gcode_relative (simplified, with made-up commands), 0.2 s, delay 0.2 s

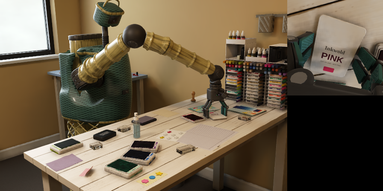R 789 63 12, 0 1 -100, -61 -79 -1, 94. Base. Camera 1506 -1471 542, -60 76 -24, 79 61 -3

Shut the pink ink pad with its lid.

G91 G1 X0.0 Y0.0 Z0.0 A0.0 B0.0 C0.0 S69.6
